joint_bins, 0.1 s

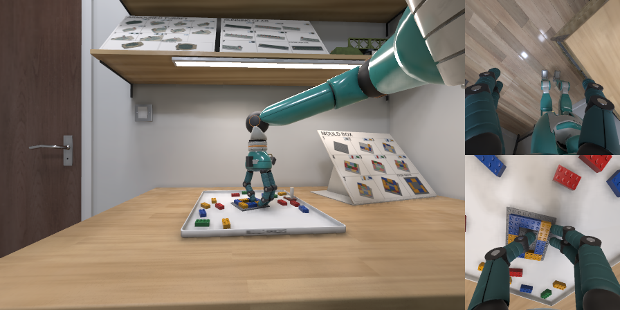R joints 97 107 -83 107 102 -74 -153, 434 -462 27, -1 0 -100, -100 9 1, 22, tips 0 -20 146, 12 20 147, -12 18 147. L joints 138 69 -85 103 -63 95 -26, 470 156 219, 0 0 -100, 0 -100 0, 126, tips 0 75 145, 12 -74 147, -12 -74 147. Torso joints 385. Base. Head -46 0. Camera 158 -65 162, 70 -72 0, -72 -70 0

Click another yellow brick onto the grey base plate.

128 128 128 128 128 127 128 45 128 128 128 128 128 128 128 128 128 128 128 128 128 128 128 128 255 128 128 128 128 128 128 128 128 128 128 128 128 128 128 128
